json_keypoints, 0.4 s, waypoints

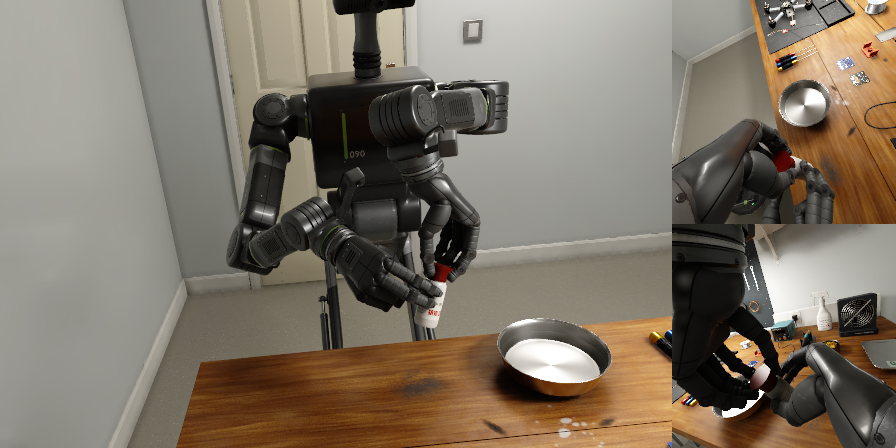R 641 6 121, 18 82 -54, 97 -5 25, 26, tips 14 24 124, 24 64 125, 6 65 125, -10 43 56, -22 42 51. L 634 25 153, 23 -31 -92, 21 -91 35, 20, tips 17 -31 123, 22 -64 125, 4 -69 125, -13 -61 121, -28 -63 109. Camera 1306 -130 518, -92 2 -39, 5 100 -8
{"right": {"points": [619.3, -91.9, 186.8, 618.2, 7.5, 115.6, 663.0, 5.4, 127.1], "thumb": [13.9, 23.6, 124.2], "index": [23.9, 64.5, 124.9], "middle": [6.2, 65.4, 125.0], "ring": [-10.3, 42.7, 55.6], "little": [-22.0, 42.0, 50.9]}, "left": {"points": [606.9, 61.8, 263.7, 638.7, 6.7, 159.9, 630.2, 43.6, 145.6], "thumb": [16.8, -30.9, 123.3], "index": [22.2, -63.6, 125.0], "middle": [3.9, -69.1, 125.2], "ring": [-12.6, -60.5, 121.1], "little": [-27.8, -63.1, 109.1]}}

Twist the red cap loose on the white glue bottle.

{"right": {"points": [620.2, -92.6, 186.2, 626.4, 6.7, 117.2, 657.2, 5.1, 125.0], "thumb": [22.4, 59.7, 110.1], "index": [21.5, 49.3, 119.3], "middle": [5.8, 51.1, 119.7], "ring": [-10.6, 42.2, 56.2], "little": [-21.2, 41.0, 51.7]}, "left": {"points": [606.7, 61.9, 263.6, 637.9, 5.1, 160.4, 629.3, 43.4, 145.3], "thumb": [16.8, -29.6, 123.4], "index": [22.4, -65.5, 125.1], "middle": [4.2, -70.7, 125.6], "ring": [-12.4, -61.8, 121.6], "little": [-27.8, -64.6, 109.0]}}
